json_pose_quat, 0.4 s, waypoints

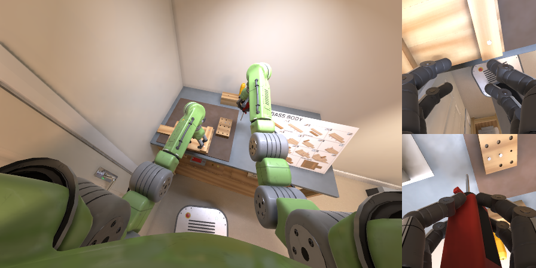R 687 -200 229, 23 -8 -97, 45 89 3, 10, tips 20 -10 143, 18 16 145, -18 25 146, -18 -21 145. L 490 71 119, 1 0 -100, -47 -88 0, 44, tips 18 30 146, 18 -30 146, -18 -30 147, -18 31 147. Base. Camera 105 5 793, 55 5 -84, 10 -100 0
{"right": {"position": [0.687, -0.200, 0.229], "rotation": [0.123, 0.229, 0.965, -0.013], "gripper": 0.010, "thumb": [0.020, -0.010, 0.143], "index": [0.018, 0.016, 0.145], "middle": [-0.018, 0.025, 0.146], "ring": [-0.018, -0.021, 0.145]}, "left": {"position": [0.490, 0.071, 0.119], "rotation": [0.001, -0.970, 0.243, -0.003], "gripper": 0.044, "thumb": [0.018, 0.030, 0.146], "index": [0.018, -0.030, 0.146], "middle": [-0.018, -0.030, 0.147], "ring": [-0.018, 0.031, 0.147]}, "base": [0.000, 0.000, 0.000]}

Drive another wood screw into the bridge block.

{"right": {"position": [0.687, -0.200, 0.230], "gripper": 0.000, "thumb": [0.017, 0.013, 0.130], "index": [0.019, -0.025, 0.117], "middle": [-0.017, -0.019, 0.123], "ring": [-0.017, 0.022, 0.120]}, "left": {"position": [0.490, 0.071, 0.120], "rotation": [0.000, -0.970, 0.243, -0.003], "middle": [-0.018, -0.031, 0.147], "ring": [-0.018, 0.030, 0.147]}, "base": [-0.003, 0.010, 0.127]}
